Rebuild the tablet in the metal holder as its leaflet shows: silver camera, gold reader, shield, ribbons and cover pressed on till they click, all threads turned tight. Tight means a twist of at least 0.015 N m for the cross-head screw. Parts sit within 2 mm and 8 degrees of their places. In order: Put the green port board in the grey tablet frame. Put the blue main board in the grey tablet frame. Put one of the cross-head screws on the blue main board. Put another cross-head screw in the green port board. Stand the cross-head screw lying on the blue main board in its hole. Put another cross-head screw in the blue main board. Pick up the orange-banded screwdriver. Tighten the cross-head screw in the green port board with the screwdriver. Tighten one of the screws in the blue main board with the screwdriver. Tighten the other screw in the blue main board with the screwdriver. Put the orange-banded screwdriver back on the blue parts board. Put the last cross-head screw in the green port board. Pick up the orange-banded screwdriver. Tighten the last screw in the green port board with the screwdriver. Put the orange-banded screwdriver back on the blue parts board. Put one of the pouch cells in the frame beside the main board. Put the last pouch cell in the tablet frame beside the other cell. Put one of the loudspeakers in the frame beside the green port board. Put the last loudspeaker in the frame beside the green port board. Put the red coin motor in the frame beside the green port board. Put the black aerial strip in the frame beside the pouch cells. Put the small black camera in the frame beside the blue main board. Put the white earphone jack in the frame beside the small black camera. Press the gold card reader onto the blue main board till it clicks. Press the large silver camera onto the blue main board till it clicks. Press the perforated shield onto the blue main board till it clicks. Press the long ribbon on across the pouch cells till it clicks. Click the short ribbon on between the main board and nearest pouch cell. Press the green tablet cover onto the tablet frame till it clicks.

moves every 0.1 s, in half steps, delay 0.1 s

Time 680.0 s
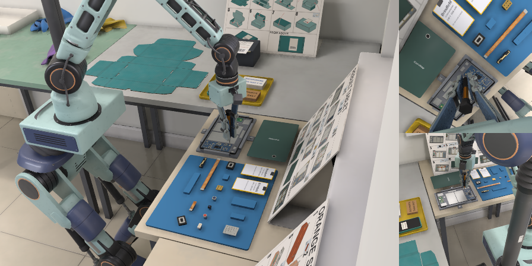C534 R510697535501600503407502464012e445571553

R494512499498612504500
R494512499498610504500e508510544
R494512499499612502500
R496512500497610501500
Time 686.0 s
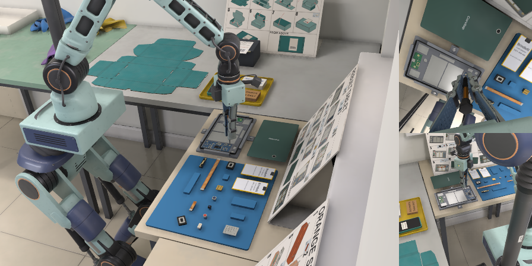C534 R511697536499600501515501401012e445571544

R497510496497610501500
R497510496499610502500
R495512497499612502500
R493512497498610504500e508506537
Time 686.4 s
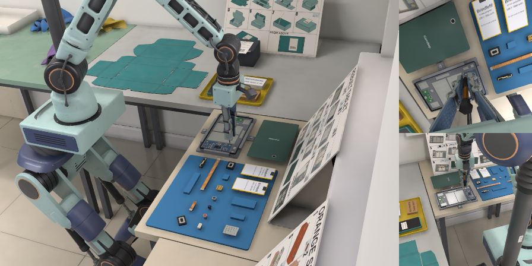C534 R511697535500600503436502423012e446571549

R493512497498610504500
R492512498498610504500
R494512499497610501500
R494512499497612501500
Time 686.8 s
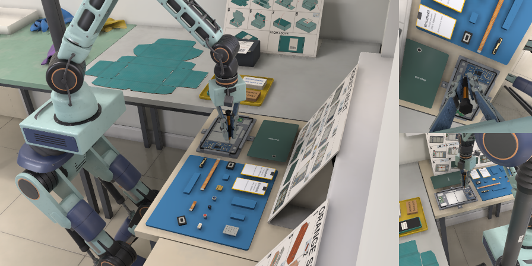C534 R510697535502600503400502495012e446571557

R494512499499610502500
R496512500499612502500
R496512500499612502500
R497512501499610502500
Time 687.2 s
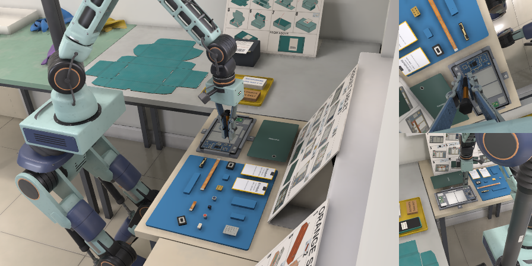C534 R509697535504600502429501571012e446572564

R497512501499610502500
R497510501497604501500
R498510499497566501500
hold
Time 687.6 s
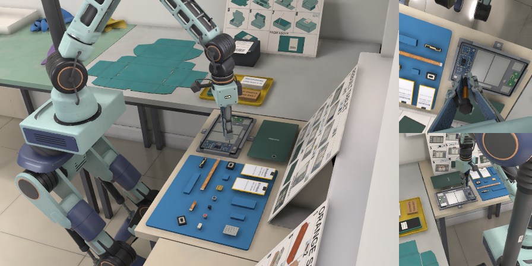C534 R509697536504600500490501599012e446574572

hold
hold
R501500498498502504500
R503492499499494506500
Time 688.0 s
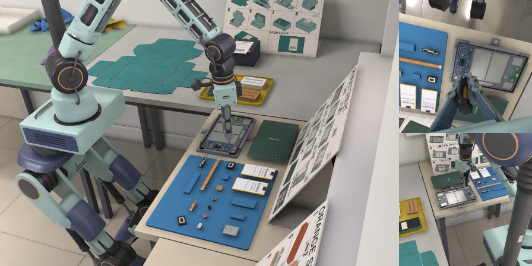C534 R509697536503600500492501600012e446575572

R504490502498454504500
R500494500499412502500
R501498498500394500500
R502500496502392501500
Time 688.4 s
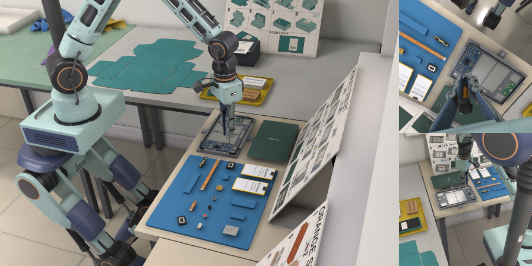C534 R510696536501600499441501581012e446573567

R502500496502392501500
R503500499500392500500
R502500501501392498500
R503500499500392500500
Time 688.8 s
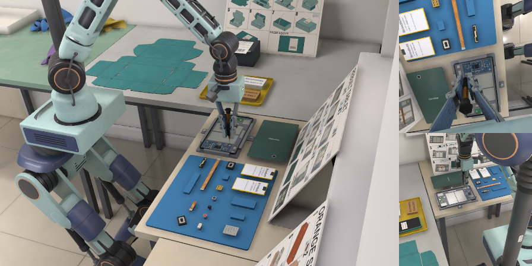C534 R510696535501600500401501511012e445571559

R503500499500392500500
R502500501500392500500
R502500501500392500500
R502500501502392501500e500500478
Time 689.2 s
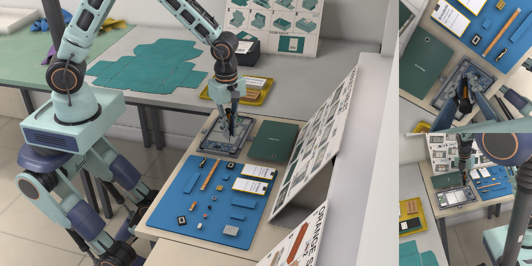C534 R511696535501600500425501434012e444570552

R502500501502392501500
R501500503500390500500
R501500503498392499500
R499500506500392500500
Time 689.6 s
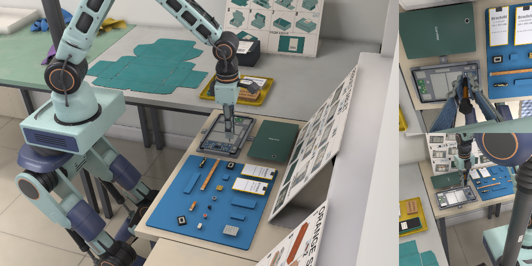C534 R511695536501600500497500400012e444570547

R500500504500390500500
R501500503500392500500
R499500502500392500500
R499500502500392500500
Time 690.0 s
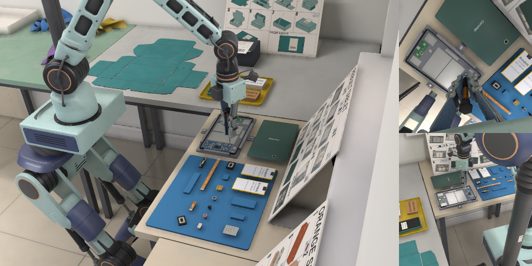C534 R511695536500600500572500431012e443570541

R499500502500392500500
R497500501500392500500
R497500501500392500500
R497500501500392500500
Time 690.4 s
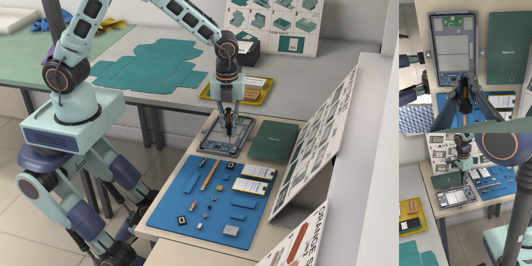C534 R510695537500600499600500507012e442571535

R497500501500394500500
R498500499501400498500
R498500499500438500500
R498500499500478500500
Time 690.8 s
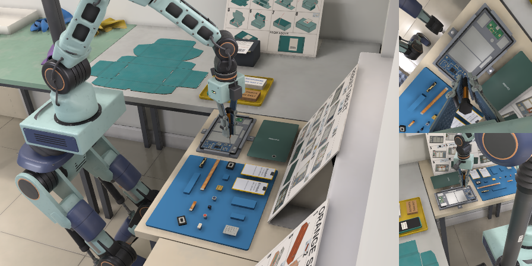C534 R510695536501600499574500567012e441571529

hold
hold
R501506498
R499510497
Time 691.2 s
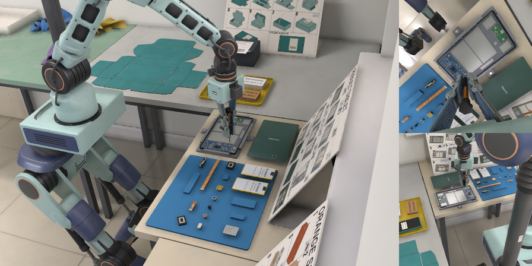C534 R510696536501600499573500568012e441572529

R498510499
R500508500500508500500
R500508500499546502500
R502510501499586502500
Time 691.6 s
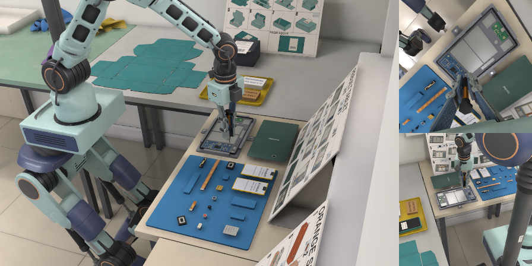C534 R510697536500600499583500556012e442572530

R502510501498604499500
R503510499498608499500
R503510499500608500500
R502510496499610502500
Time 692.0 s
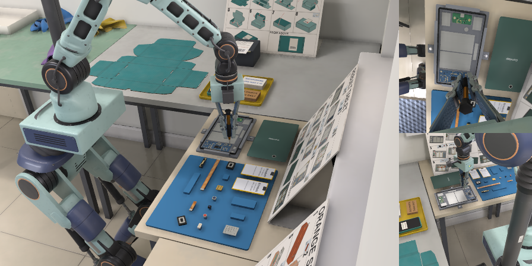C534 R510697537500600499598500481012e443571536

R502510496497610501500
R502512496497610501500
R500512496497610501500
R500514496499610502500
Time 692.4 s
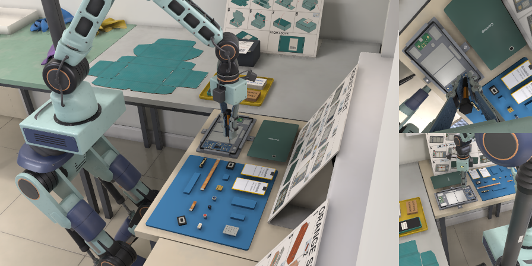C534 R511697536499600500553500415012e445571542

R498514495499610502500e512506535
R498516495499610502500
R495516496498610504500
R495518496498610504500
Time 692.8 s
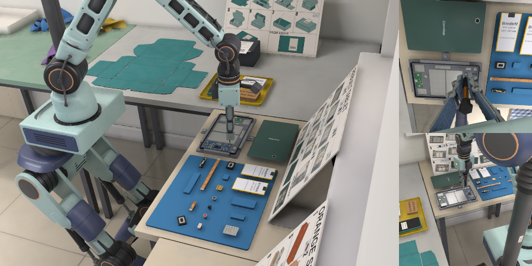C534 R511697536499600502473502404012e446572549

R493520497498610504500
R491522496496610503500
R490522497496610503500
R492522498498610504500
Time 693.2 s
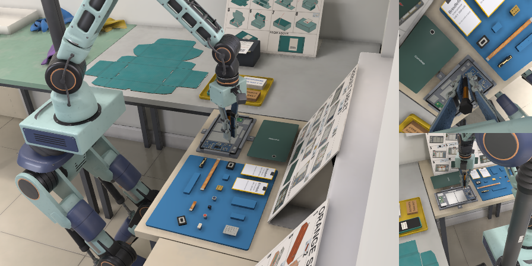C534 R511697535501600503411502454012e446572554

R492522498498610504500
R492522498498610504500
R494522499499610502500
R493522501499610502500
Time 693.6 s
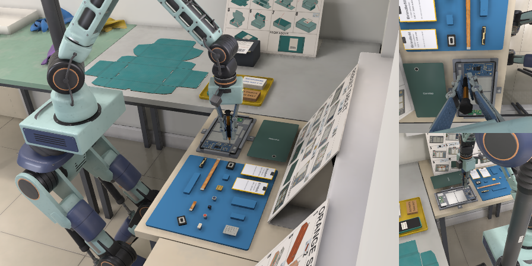C534 R510697535503600503406502534012e446572561

R495520502498610504500
R495520502498610504500
R496520503499612502500
R497520501499602502500
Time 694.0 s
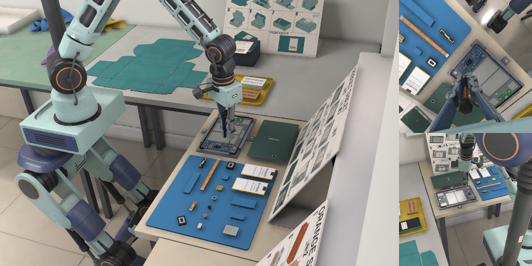C534 R509697535505600501461501592012e446574569

R499520502498564504500
hold
R498520499
hold
